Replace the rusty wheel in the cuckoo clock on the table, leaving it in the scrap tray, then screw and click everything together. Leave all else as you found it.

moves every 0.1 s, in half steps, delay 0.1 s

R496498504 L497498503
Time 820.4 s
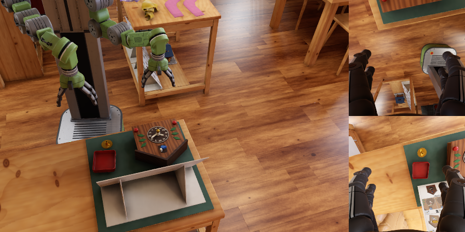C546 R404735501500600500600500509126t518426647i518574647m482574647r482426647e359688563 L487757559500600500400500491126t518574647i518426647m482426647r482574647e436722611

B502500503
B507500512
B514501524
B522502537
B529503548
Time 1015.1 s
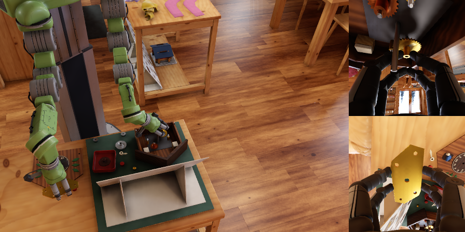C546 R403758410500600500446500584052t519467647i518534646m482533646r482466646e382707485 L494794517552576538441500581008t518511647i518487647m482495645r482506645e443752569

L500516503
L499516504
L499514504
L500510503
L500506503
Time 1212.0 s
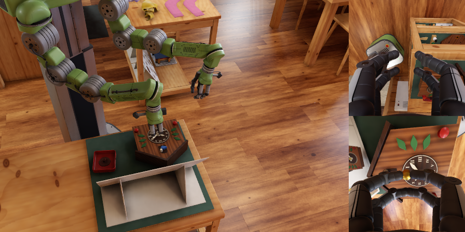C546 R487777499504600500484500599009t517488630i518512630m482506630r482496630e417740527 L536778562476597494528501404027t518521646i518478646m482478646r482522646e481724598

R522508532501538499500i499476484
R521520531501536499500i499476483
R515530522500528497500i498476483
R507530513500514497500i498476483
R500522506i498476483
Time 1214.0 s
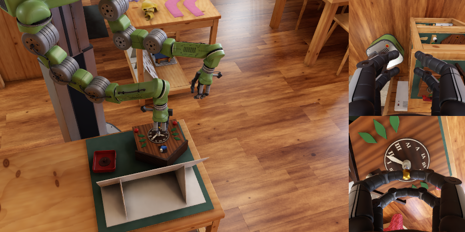C546 R493784506505600499515500599009t518488630i518512630m482506630r482496630e419745530 L536778562476597494528501404027t518521647i518478646m482478646r482522646e481724598

R493506502i497476483
R493508502i497476483
R494508500i497476483
R497508500i497476483
R497506500i497476483
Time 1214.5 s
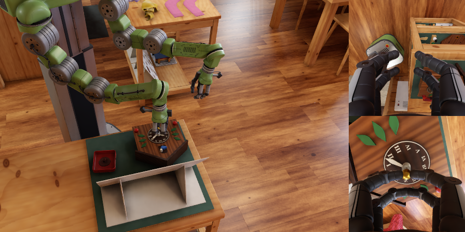C546 R492786506505600499515500599009t518488630i518512630m482506630r482496630e418746530 L536777562476597494528501404027t518521646i518478646m482478646r482522646e481724598

R497504500i497476483
R497504500i497476483
R497504500i497476483
Ri497476483
R497502500i497476483
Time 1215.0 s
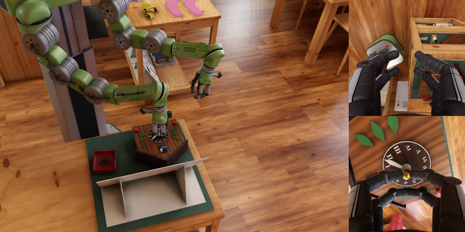C546 R492788506505600499515500599009t518488630i518512630m482506630r482496630e418747530 L536777562476597494528501404027t518521647i518478646m482478646r482522646e481724598

R497504500i497476483
R497506500i497476483
R496506502i497476483
R497498500i497476483
Ri497476483
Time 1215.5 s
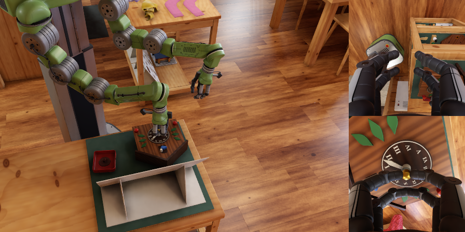C546 R492789507505600499515500599009t518488630i518512630m482506630r482496630e418747530 L536778562476597494528501404027t518521646i518478646m482478646r482522646e481724598

Ri497476483
Ri497476483
Ri497476483
Ri497476483
Ri497476483
R494494500i497476483
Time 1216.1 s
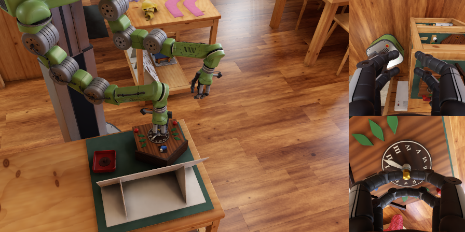C546 R492788506505600499515500599009t518488630i518512630m482506630r482496630e418747530 L536778562476597494528501404027t518521646i518478646m482478646r482522646e481724598

R494488500i497476483
R496480502i497476483
R496474502i497476483
R497480500501500501500i497476483
R497490500i497476483
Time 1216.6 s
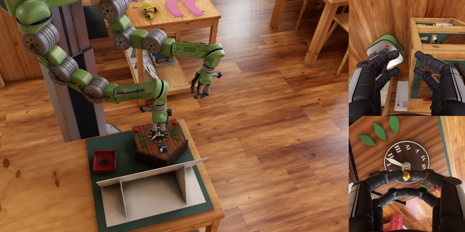C546 R492784507505600499515500599009t518488630i518512630m482506630r482496630e419745530 L536777562476597494528501404027t518521646i518478646m482478646r482522646e481724598

R497496500i497476483
Ri497476483
Ri497476483
Ri497476483
Ri497476483
R497502500i497476483
R497506500499500499500i497476483
R496510499i497476483
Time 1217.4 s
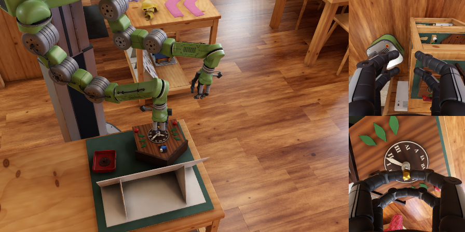C546 R492784507505600500516500599009t518488630i518512630m482506630r482496630e419745530 L536777562476597494528501404027t518521646i518478646m482478646r482522646e481724598

R494510500i497476483
R496508502i497476483
R497506500i497476483
R497506500i497476483
R497504500i497476483
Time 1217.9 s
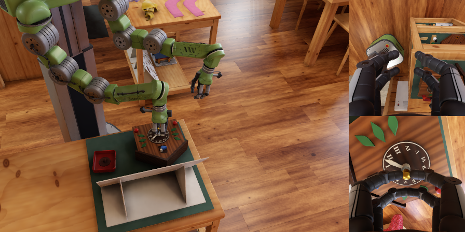C546 R492787507505600499515500599009t518488630i518512630m482506630r482496630e418747530 L536777562476597494528501404027t518521646i518478646m482478646r482522646e481724598

R497502500i496476483
R497502500i496476483
R497504500i496476483
R497504500i496476483
R497504500i496476483
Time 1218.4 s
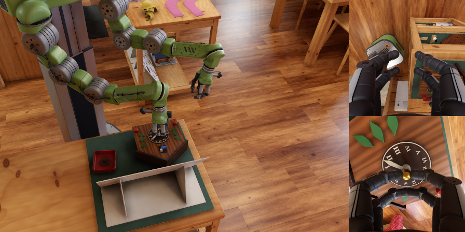C546 R492788507505600499515500599009t518488630i518512630m482506630r482496630e418747531 L536777562476597494528501404027t518521646i518478646m482478646r482522646e481724598

R497506500i496476483
R497498500i496476483
Ri496476483
Ri496476483
Ri496476483
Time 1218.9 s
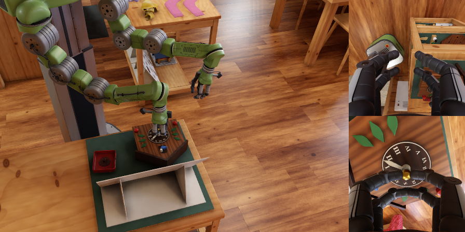C546 R492788507505600499515500599009t518488630i518512630m482506630r482496630e418747531 L536778562476597494528501404027t518521647i518478646m482478646r482522646e481724598

Ri496476483
Ri496476483
Ri496476483
R496496499i496476483
R496492499i496476483
R496484499i496476483
R497476500i496476483
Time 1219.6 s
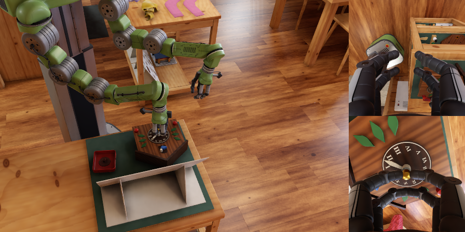C546 R492787507505600499515500599009t518488630i518512630m482506630r482496630e418747530 L536778562476597494528501404027t518521646i518478646m482478646r482522646e481724598

R497478500i496476483
Ri496476483
Ri496476483
Ri496476483
Ri496476483
Ri496476483
Ri496476483
R497502500i496476483
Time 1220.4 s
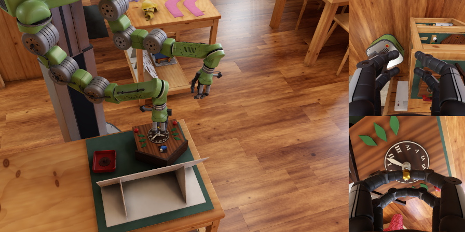C546 R492784507505600499515500599009t518488630i518512630m482506630r482496630e418745530 L536777562476597494528501404027t518521647i518478646m482478646r482522646e481724598

R500506500i496476483
R500508500i496476483
R497508500i496476483
R496508502i496476483
R497506500i496476483
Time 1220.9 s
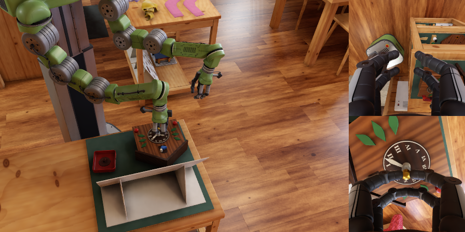C546 R492787507505600499515500599009t518488630i518512630m482506630r482496630e418746530 L536778562476597494528501404027t518521647i518478646m482478646r482522646e481724598

R497504500i496476483
R497504500i496476483
R497504500i496476483
R497502500i496476483
R497502500i496476483
